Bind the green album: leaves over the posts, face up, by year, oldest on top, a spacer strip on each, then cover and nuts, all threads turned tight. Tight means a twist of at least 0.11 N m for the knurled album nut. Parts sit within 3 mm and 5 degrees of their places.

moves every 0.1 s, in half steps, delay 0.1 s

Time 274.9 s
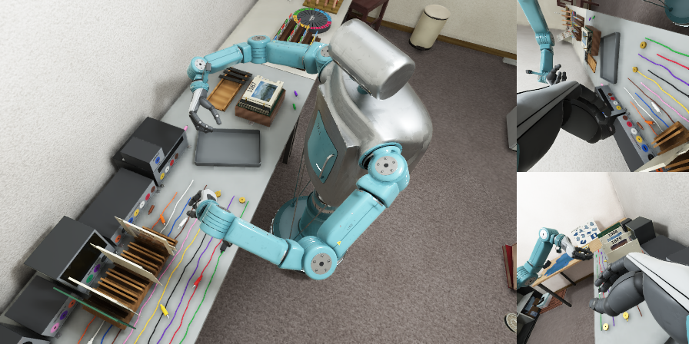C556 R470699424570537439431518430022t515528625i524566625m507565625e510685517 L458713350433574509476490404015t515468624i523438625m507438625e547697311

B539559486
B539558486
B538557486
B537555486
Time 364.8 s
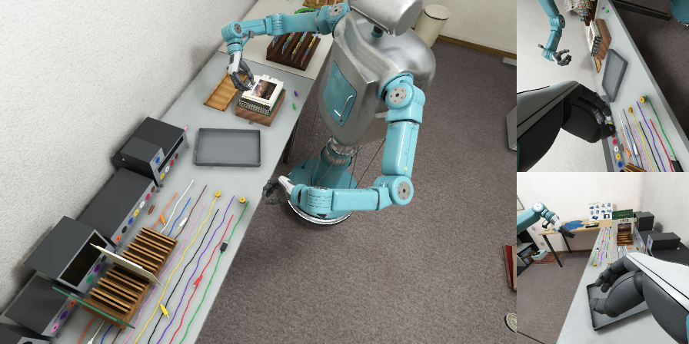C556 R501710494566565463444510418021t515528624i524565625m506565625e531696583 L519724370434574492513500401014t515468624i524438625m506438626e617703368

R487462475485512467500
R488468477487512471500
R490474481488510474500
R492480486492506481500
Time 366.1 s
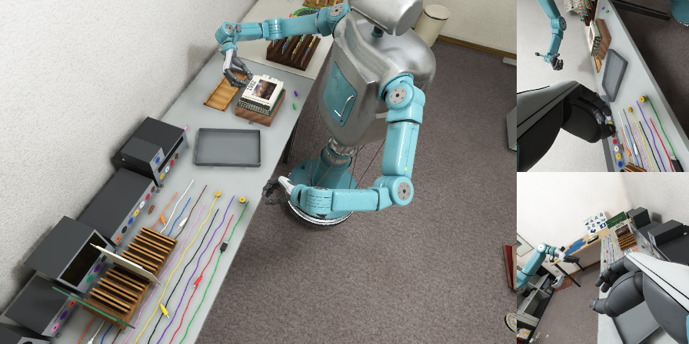C556 R498699486577537448439518423021t515528624i524565625m506565625e528698575 L519724370433574492512500401014t515468624i524438625m506438626e617703367

B512524485
B515530482
B518536479
B521541475
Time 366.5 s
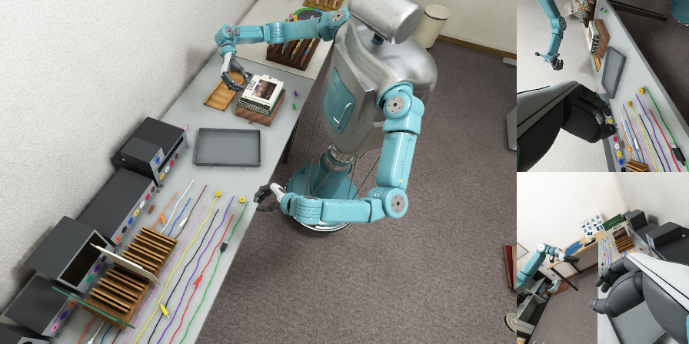C556 R495699480574537444435518426021t515528624i524565625m506565625e530698568 L511724362433574495507500400014t515468624i524438625m506438626e609703357

B523546472
B525551469
B527554467
B529557465
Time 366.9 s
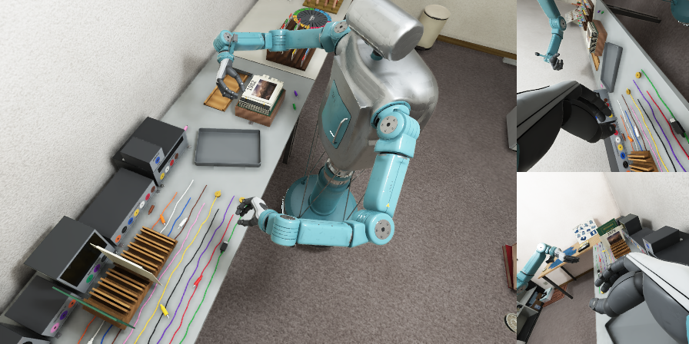C556 R491699468569537438429518432021t515528624i524565625m506565625e533698554 L495724350433574501498500400014t515468624i524438625m506438626e594703336

B531559463
B532561462
B532562462
B532562462
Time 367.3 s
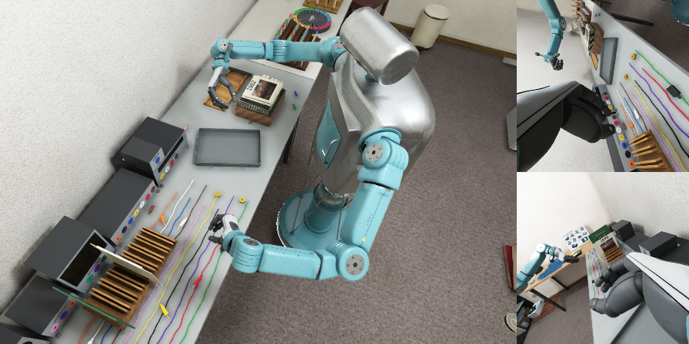C556 R482699454561537430422518441021t515528624i524565625m506565625e534698535 L473724336434574509487500401014t515468624i524438625m506438626e570703312

B531560463
B530559464
B529557465
B528554467
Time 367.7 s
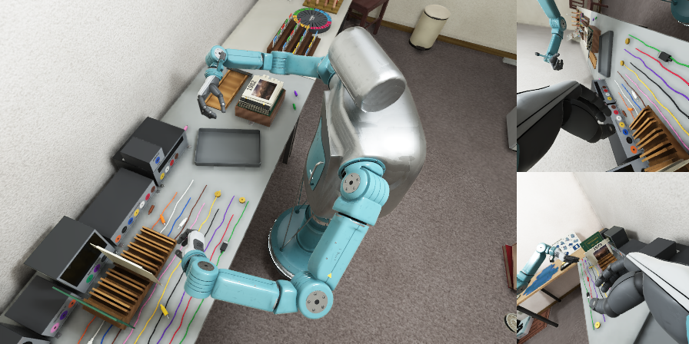C556 R473699441553537424415518450021t515528624i524565625m506565625e534698515 L450724325435574517475500403014t515468624i524438625m506438626e543703289

B526550469
B523546472
B520541475
B518536478
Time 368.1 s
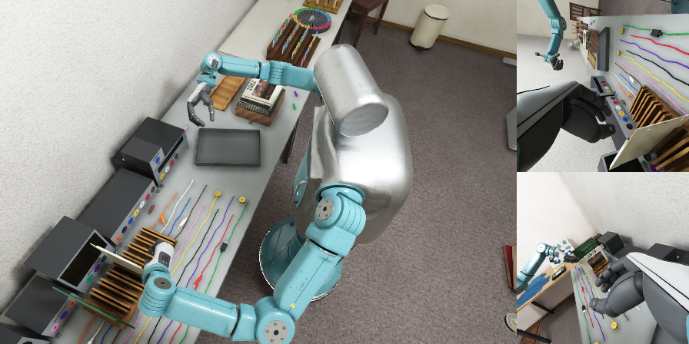C556 R464699431546537419411518458021t515528624i524565625m506565625e531698498 L430725317437574523466500406014t515468624i524438625m506438626e519703273

B515530481
B512524485
B508517490
B505510494
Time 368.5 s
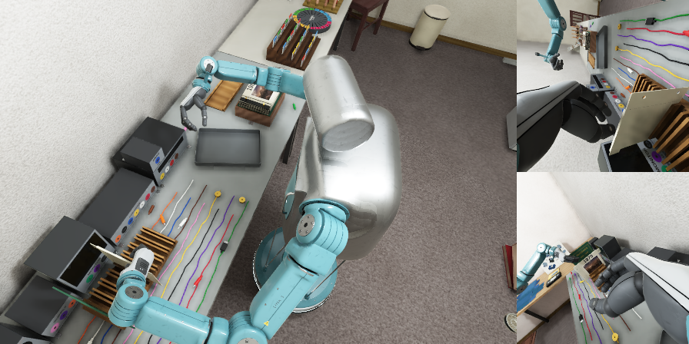C556 R458699426541537417409518463021t515528624i524565625m506565625e529698489 L419725314438574526461500408014t515468624i524438625m506438626e503703264

hold
hold
hold
hold
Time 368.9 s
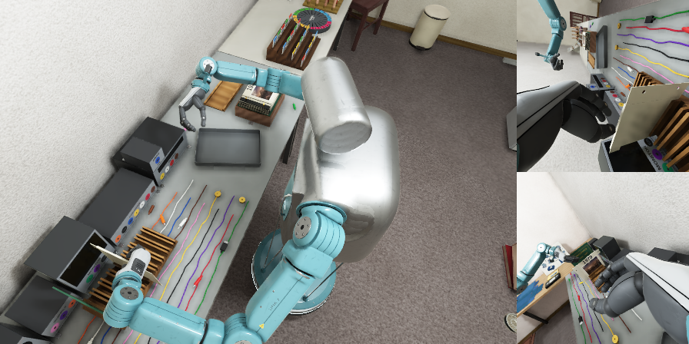C556 R458699426541537416409518463021t515528624i524565625m506565625e529698487 L417724314439574526461500408014t515468624i524438625m506438626e500703263

hold
hold
hold
L505508502
L510516501
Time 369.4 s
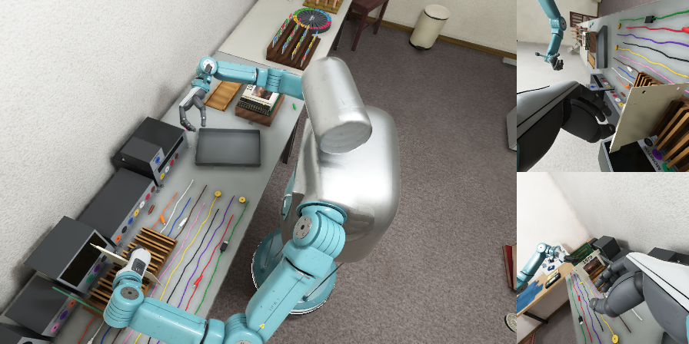C556 R458699425541537416409518463021t515528624i524565625m506565625e529698487 L417725314438574526461500408014t515468624i524438625m506438626e500703263

L512526501
L510532501
L507532501
L503528501
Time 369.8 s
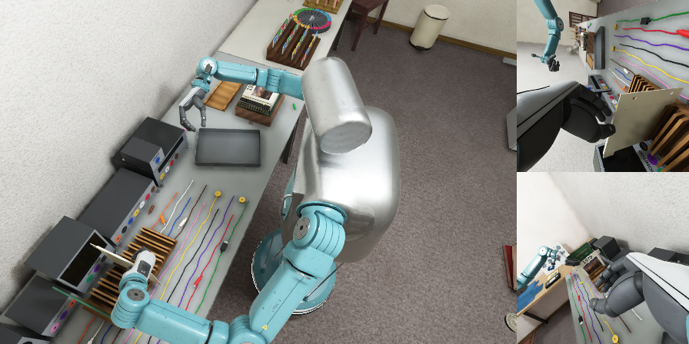C556 R458699425541537416409518463021t515528624i524565625m506565625e529698487 L420730315438574527461500408014t515468624i524438625m506438626e503705262

L500520500
L500514500
L500508500
hold
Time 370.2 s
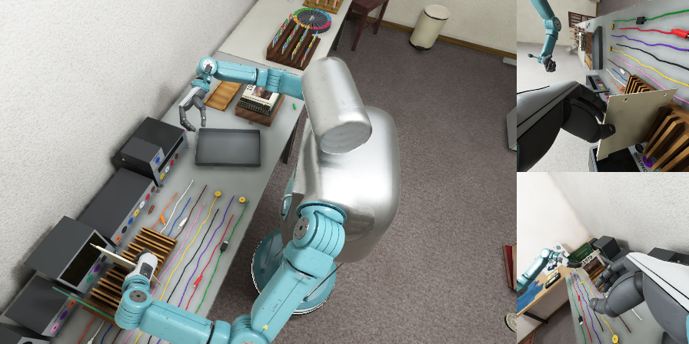C556 R457699425541537416409518463021t515528624i524565625m506565625e529698487 L420734314439574527461500408014t515468624i524438625m506438626e504707263

hold
Lt500497500i500502500m500503500
Lt500495500i500504500m500506500
hold
Lt500496500i500504500m500506500
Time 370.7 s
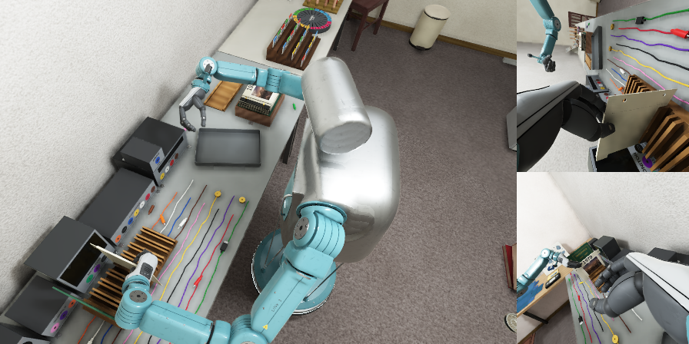C556 R458699425541537416409518463021t515528624i524565625m506565625e529698487 L420734315439574526461500408008t515465624i524441625m507442626e504707263

Lt500496500i500504500m500506500
Lt500496500i500504500
Lt500501500i500505500m500500499
Li500505500
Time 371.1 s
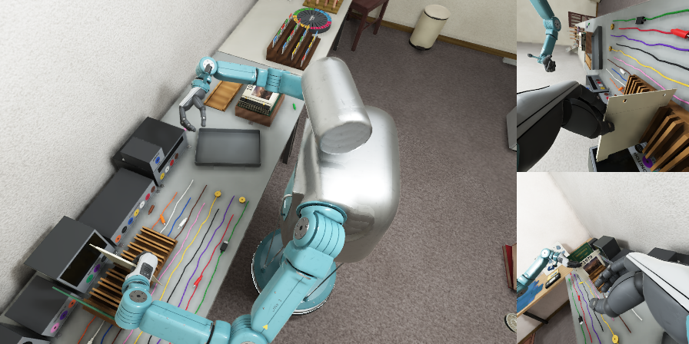C556 R458699425541537416409518463021t515528624i524565625m506565625e529698487 L420734315438574527461500408003t515463625i524445625m507446627e504707263

Lt500494498i499501499m499505498
Lt501485495i499503498m499508497
Lt502479493i498505497m499510496
Lt502480493i498507497
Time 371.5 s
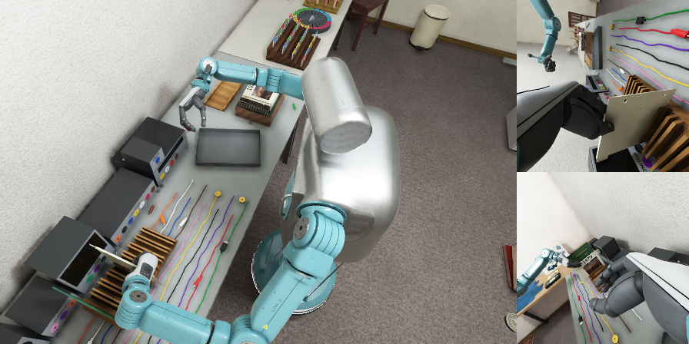C556 R457699425541537416409518463021t515528624i524565625m506565625e529698487 L420734314439574526461500408001t515462624i524446625m506447626e504707263

Lm499510495
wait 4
L503500501
hold
hold
hold
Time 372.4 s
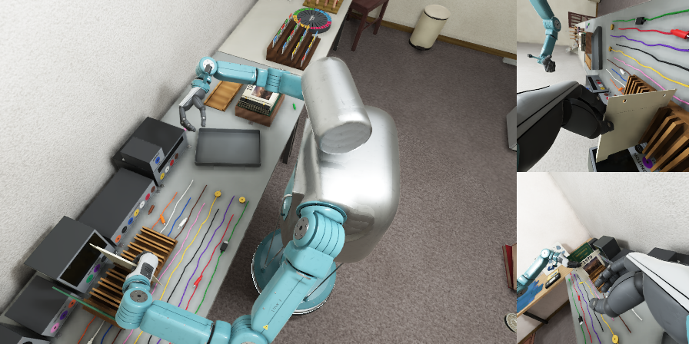C556 R457699425541537416409518463021t515528624i524565625m506565625e529698487 L420734315438574527461500408000t515462624i523446625m506447626e504707263

L500486500
L500470500
L501450502
L506434506
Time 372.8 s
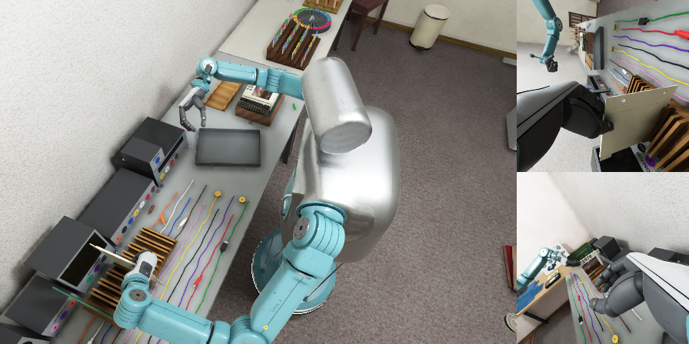C556 R457699425541537416409518463021t515528624i524565625m506565625e529698487 L420730315439574526461500408000t515462624i523446625m506447626e504706262

L516426516503506501500
L528430530506512503500
L542446548509516504500
L553464560512522505500t501483493m500511494
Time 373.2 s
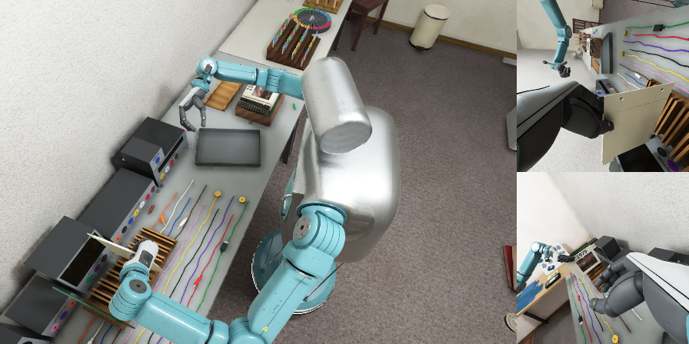C556 R457699425541537416409518463021t515528624i524565625m506565625e529698487 L424716320439573532456502410000t515462624i523446625m506447626e502702261

L563476570514526504500
L567480577516528505500
L568482579516528505500
L568484579516528505500e501520515
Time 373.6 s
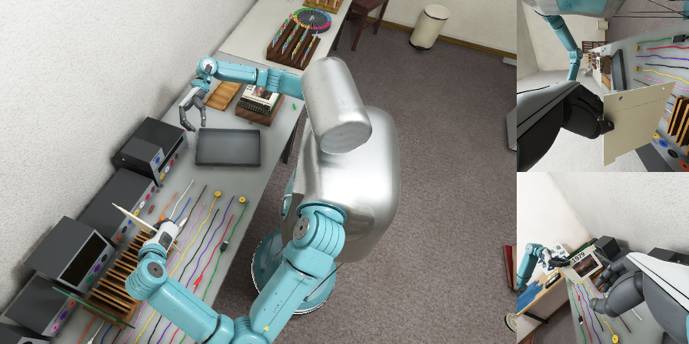C556 R458699425541537416409518463021t515528624i524565625m506565625e529698487 L438710336444567550440509421000t516462624i523446625m508447626e504705262

L570484578516528505500
L569484577515528506500
L568482579515528506500
L566482580516528505500
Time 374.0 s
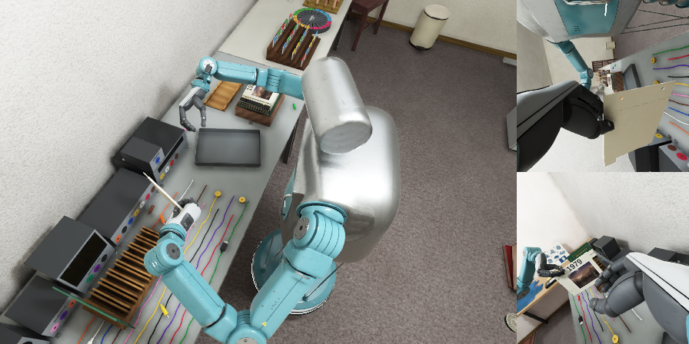C556 R458699425541537416409518463021t515528624i524565625m506565625e529698487 L453706353454558567425514436000t516462624i523446625m508447626e503710266

L568482579516528505500
L566484576516526505500
L558484569514524504500
L548486560511522503500
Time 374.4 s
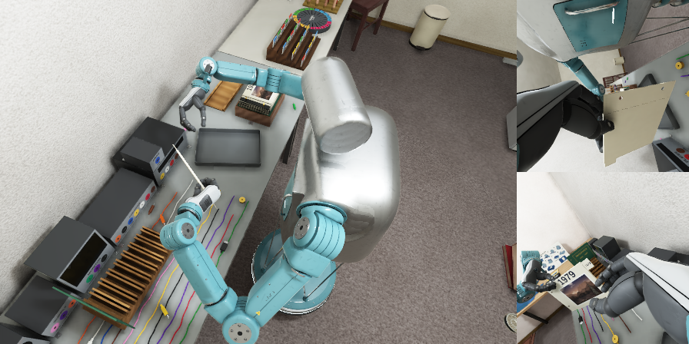C556 R458699425541537416409518463021t515528624i524565625m506565625e529698487 L468702370466549581413517453000t516462624i523446625m508447626e501716275

L537490544508516502500t500483494i499506497m497512493
L524494528506510503500
L511498512
hold
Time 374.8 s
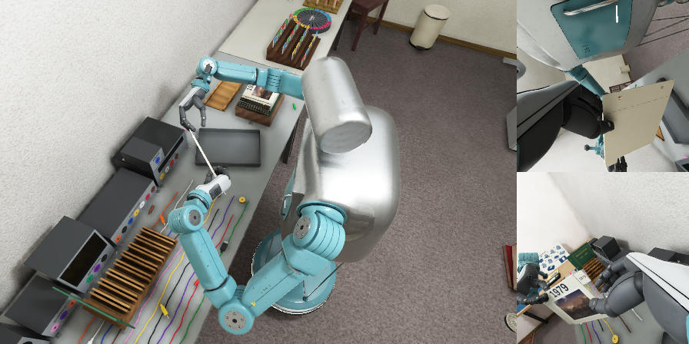C556 R458699425541537416409518463021t515528624i524565625m506565625e529698487 L475700379474544586408517464000t516462624i523446625m508447626e498719282

L500500500
hold
R500502500
R496508497496498497500
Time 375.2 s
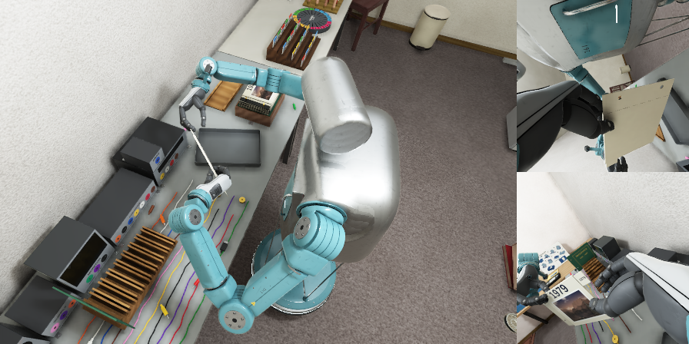C556 R458699425541537416409518463021t515528624i524565625m506565625e529698487 L475700379474544586408517464000t516462624i523446625m508447625e498720283

R493516492493496495500
R487530484490492490500
R484538479486490487500
R489536476486492487500
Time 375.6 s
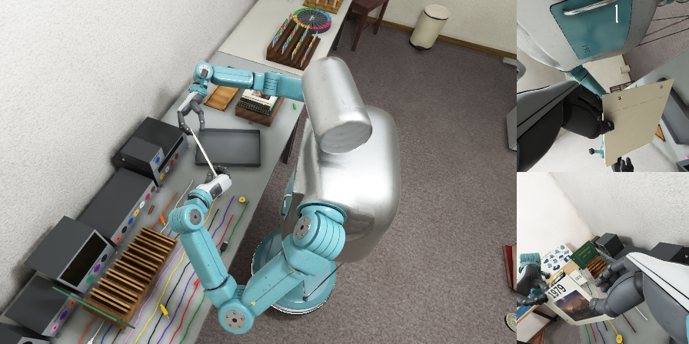C556 R456703423546530416411520458021t515528624i524565625m506565625e526700484 L475700379474544586408517464000t516462624i523446625m508447625e498720283

R499528473491494491500
R510518472495496496500
R514510472
R517508473 Li499506498m497513492
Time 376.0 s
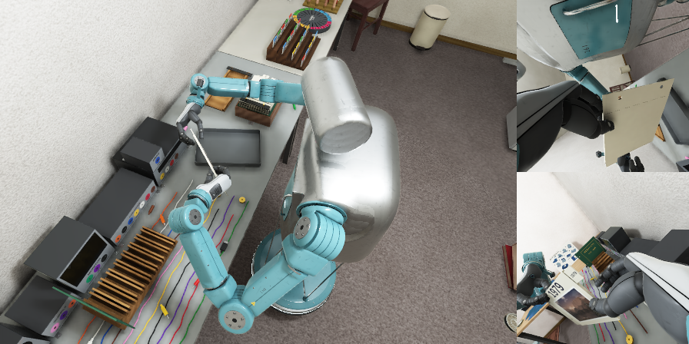C556 R456708418551522417414522453021t515528624i524565625m506565625e523704479 L475700379474544586408517464000t516462624i523446625m508447625e498720283

R515506474
R512506480
R509504486 Lt499484494m500511494
hold
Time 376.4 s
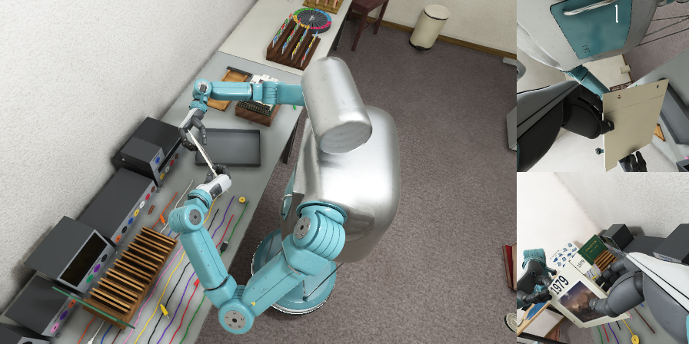C556 R459709413551522417414522454021t515528624i524565625m506565625e525706479 L475700379474544586408517464000t516462624i524445625m505448625e498720283

hold
hold
Rt500504500i500496500m500496500
hold
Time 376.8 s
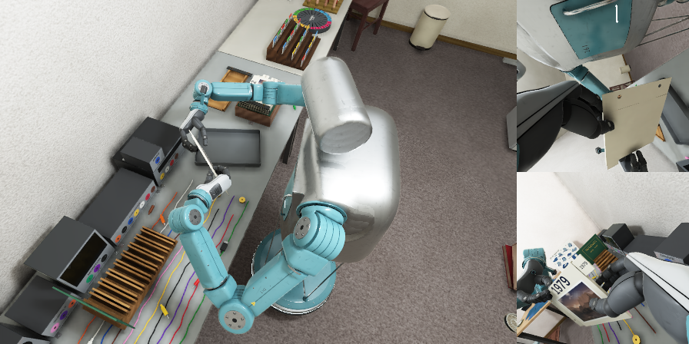C556 R459710412551522417414522454021t515529624i524565625m506565625e526707479 L475700379474544586408517464000t516462624i524445625m507448625e498720283

Ri500495500m500496500 Li499506498m498512493
Rt500503500i500495500m500496500
Rt500503500i500495500m500496500
Rt500503500i500495500m500496500
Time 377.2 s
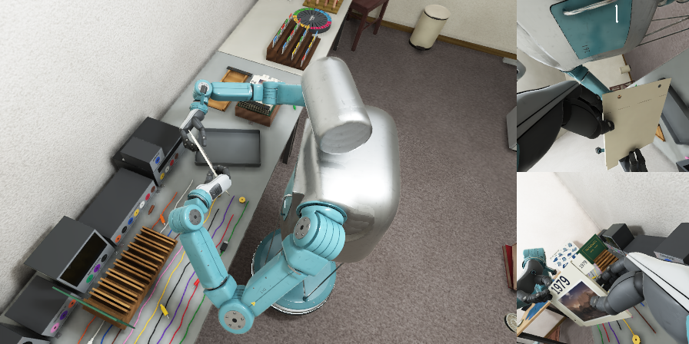C556 R459710412551522417414522454011t515533624i524559625m506560625e526707479 L475700379474544586408517464000t516462624i524445625m506448625e498720283

Rt500503500i500495500m500496500
Rt500503500i500495500m500496500
Rt500503500i500495500m500496500
Rt499500500i500499500m500495500
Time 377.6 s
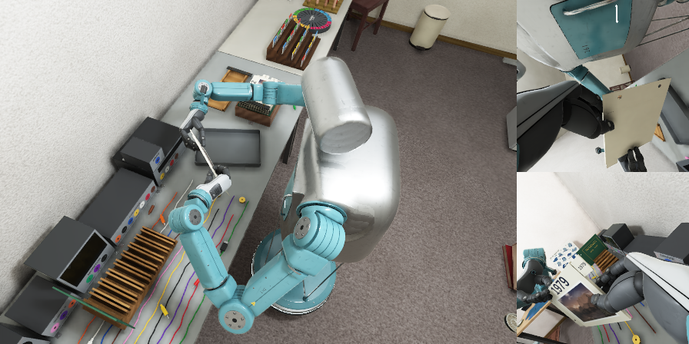C556 R459710412551522417414522454004t516536624i524555626m506555625e526707479 L475700379474544586408517464000t516462624i524445625m506448625e498720283

Rt500503499i499498499m500499499
Rt501510497i498495498m500498498
Rt502516494i498492497m500496497
Rt502517494m500494497
Ri498491496
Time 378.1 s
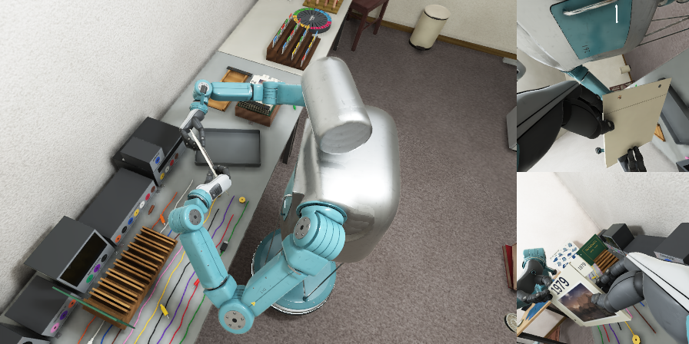C556 R459709412551522417414522454001t516538624i524554626m506553625e526707479 L475700379474544586408517464000t516462624i524445625m506448625e498720283

Rt501515495m499493497 Lt498484494
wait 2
Lt499492498i499503499m499506497
Lt501500500i500501500m500501500
Lt500501500i500499500m500499500
Lt500501500i500498500m500498500
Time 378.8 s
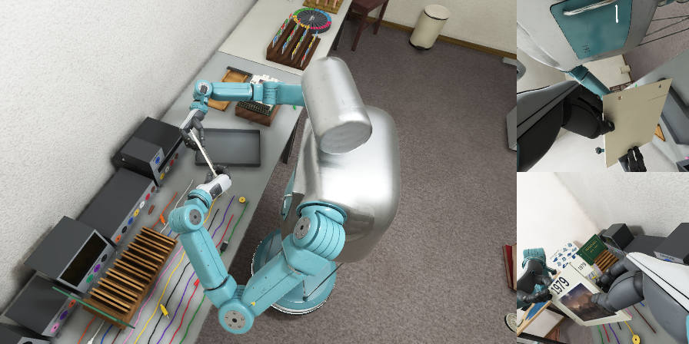C556 R459710412551522417414522454000t515538624i524553625m506553625e526707479 L475700379474543586408517464002t517463625i524445625m506447626e498720283

Lt499501499i500497499m500498499
Lt500502500i500497500m500497500
Lt499508499i500492500m500490499
Lt499506500i500494501m500491500
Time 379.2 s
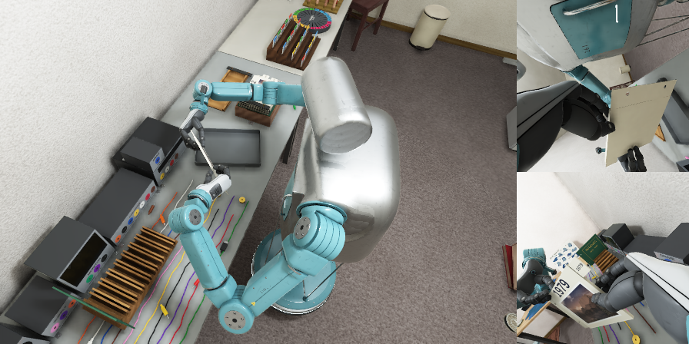C556 R459710412551522417414522454000t515538624i524553625m506553625e526707479 L475700379474543586408517464007t516465624i524442625m506444625e498720283

Li500495500
hold
Li500499500
hold
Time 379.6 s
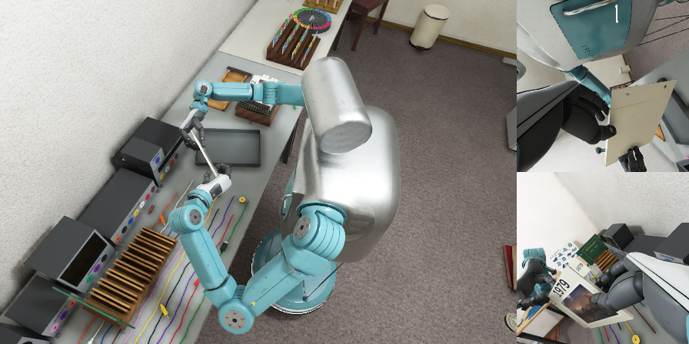C556 R459710412551522417414522454000t515538624i524553625m506553625e526707479 L475700379474543586408517464019t515471624i524436625m506436625e498720283

L502498495
L506494485
R501500502499502498500 L508486473
R502502508502504495500 L511480462
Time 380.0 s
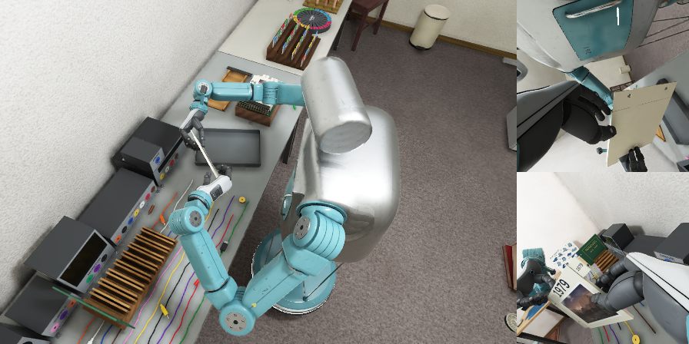C556 R459710412551522417414522454000t515538624i524553625m506553625e526706479 L476699377474543586408517464020t515471624i524436625m506436625e499719282

R505506518502506487500 L506484460499498498500t500498500
R506510528501510481500 L494494467498494496500t500493498i499503499m500503499
R509514538503514476500 L479502466494490494500t500498500i500501500m500501500
R510516547504518470500 L465506453493482490500t500493498i499503499m500503499
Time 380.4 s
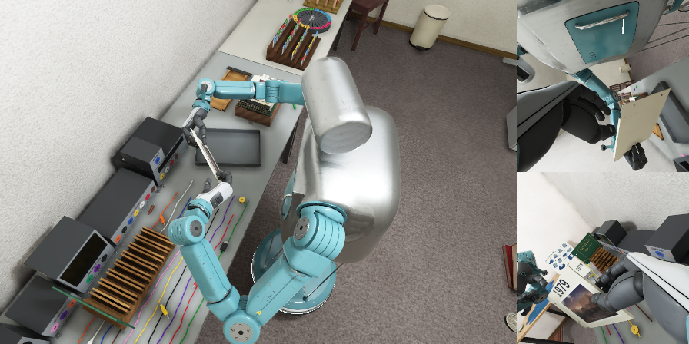C556 R460711417548518414414532459000t515538624i524553625m506553625e528706481 L476697369472545585410518461015t515467624i524437625m506437625e501717276

R511518551505520468500 L452508437490476490500t501490497i499505499m500505498
R513518550505520468500 L443508424487470489500t500502501i500501501m500500501
R513516550505520468500 L436510416485468485500t500502501i500499501m500500501e523464446
R513516550504520466500e531480531 L434512415487466484500t499507503i501498501m500497502e523462449
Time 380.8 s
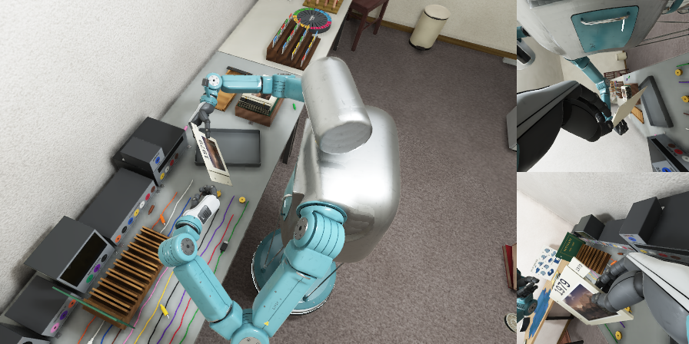C556 R463714427538511408419553473001t515537624i524553625m506553625e535704488 L465699354461554575421521443008t516463623i523439625m506440624e505713267

R513518550504518466500e529478528 L434510415487466484500t500504501
R512516552503518469500 L434510415485466485500
R512516552503520469500 L438510420486468487500t500501500
R511518551505520468500 L446510429487472489500
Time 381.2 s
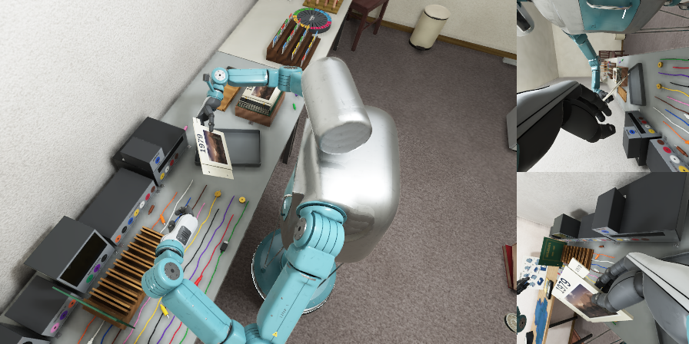C556 R465718438526506404432572486001t515537624i523553625m506553624e542700493 L450702336452566558440523424015t515468625i524438625m506438626e509705258

R513518550504520466500 L456508444490476490500
R513516550504518466500 L466504459492482493500
R513516550505518468500 L480502476495490496500
R513514550505520468500 L493502490
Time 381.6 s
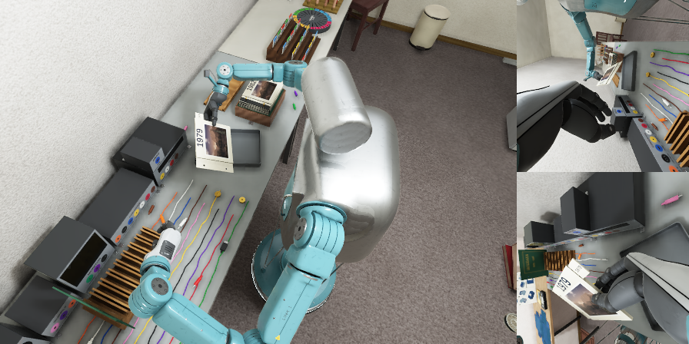C556 R467721448513504401451587497001t515537624i523553625m506553624e547697497 L442703324448572546454521414015t515468625i524438625m506438626e510700254

R513516550505520468500
R512516548505518468500 L500500500
R512514548505518468500
R512514548505520468500
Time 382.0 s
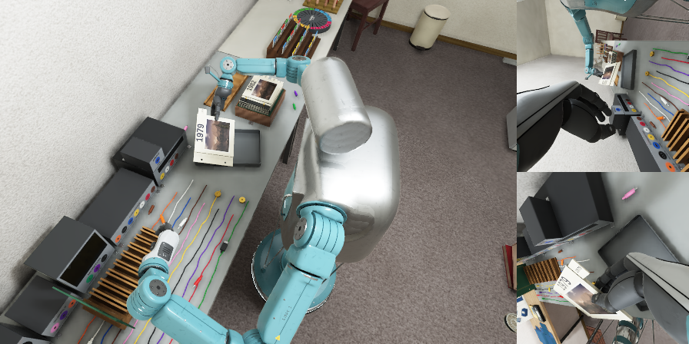C556 R469725459500507400473596506001t515537624i523553625m506553624e550693500 L441703324448573545454521414015t515468625i524438625m506438626e510700254

R511514546503518469500t502517494i499493498m500495498
R511512542504516473500
R508510532502512478500
R507506521503508485500
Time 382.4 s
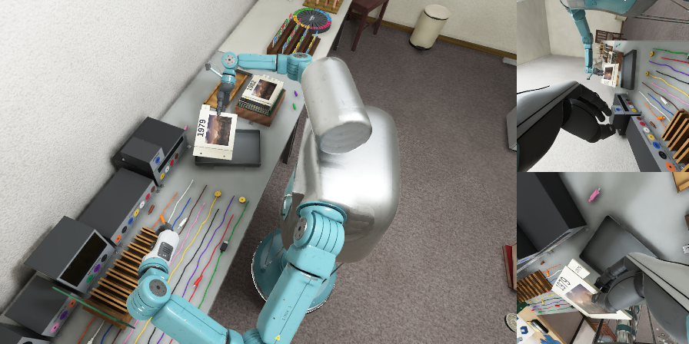C556 R471728468489511401495599511001t515537624i524553626m506553625e550691501 L441703324448573545454521414015t515468625i524438625m506438626e510700254

R503504510502504492500
R500500504501502497500
R500500500
hold
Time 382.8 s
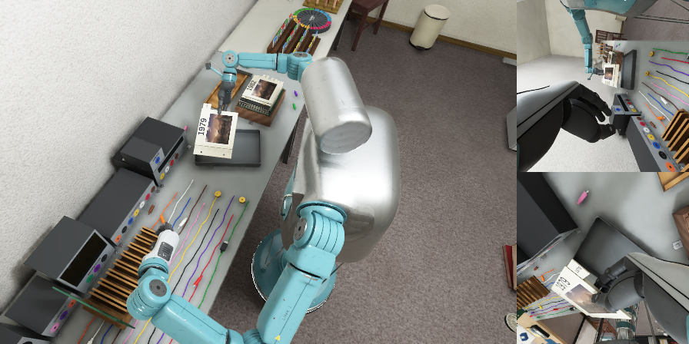C556 R472729471486513402502599512001t515537624i524553626m507553625e550690501 L441703324448573545454521414015t515468625i524438625m506438626e510700254

hold
B500497498
B499488493
B498475486
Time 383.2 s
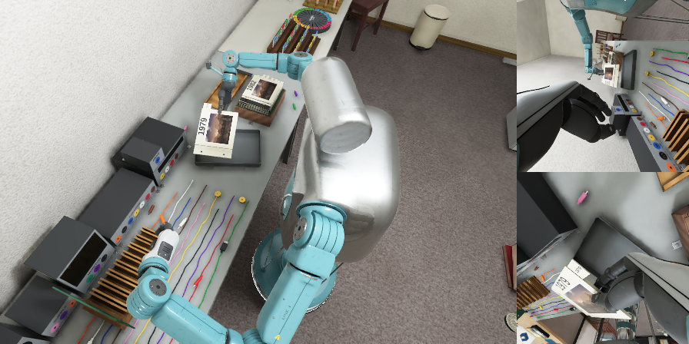C556 R473729471486513402502599513001t515537624i524553626m507553625e551690501 L441704325449573545454521414015t515468625i524438625m506438626e510700255

B498463478
B497453472
B496445468
B496440465
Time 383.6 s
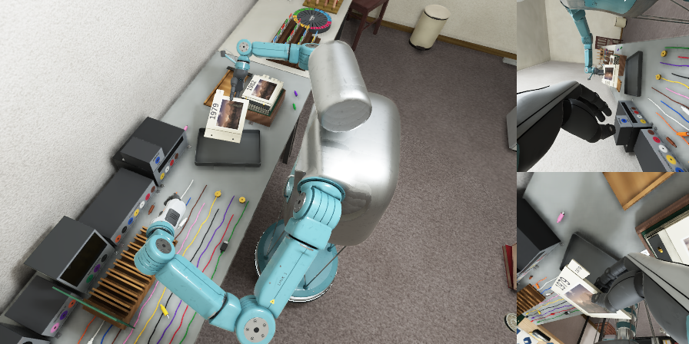C556 R485729495479513403502599512001t515537624i524553626m507553625e564690517 L443704351452573549448521417015t515468625i524438625m506438626e507700273

B495438463
B495440464
B496444466
B497450470
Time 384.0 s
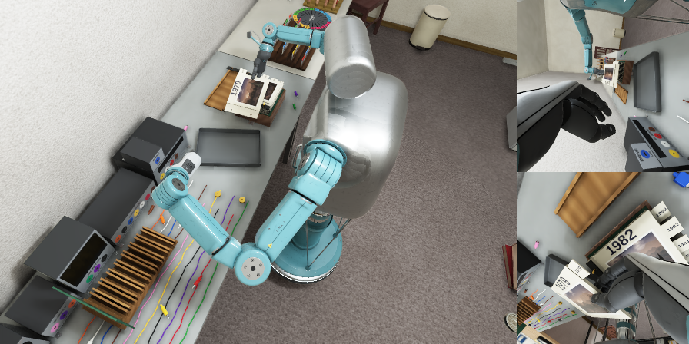C556 R509729531468512406504599512001t515537624i524553626m507553625e589690543 L451703392458573554439521424015t515468625i524438625m506438626e505700307

B497458475
B498469482
B499481489
hold
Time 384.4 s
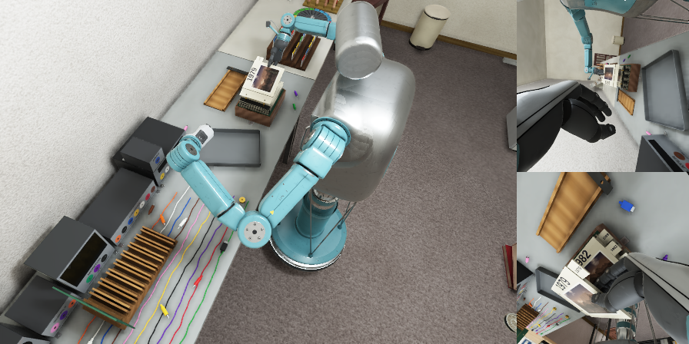C556 R526729551461512409504599511001t515537624i524553626m507553625e608690559 L458703417462573556434521428015t515468625i524438625m506438626e506700331

hold
hold
hold
hold
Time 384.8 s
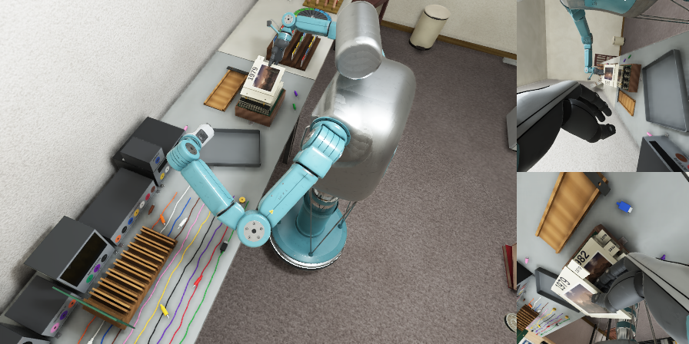C556 R526729551461513409505599512001t515537624i524553626m507553625e609690560 L458704417462573557434521428015t515468625i524438625m506438626e507700333

hold
hold
R499506503t503517493
R500514504
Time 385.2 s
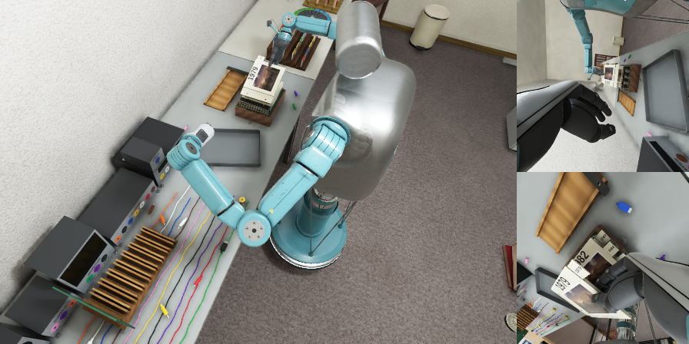C556 R526729551461513409505599512001t515537624i524553626m507553625e610690560 L458704417462573557434521428015t515468625i524438625m506438626e507700333

R498520505497502499500
R498522505
R498522505497502499500
R498518505
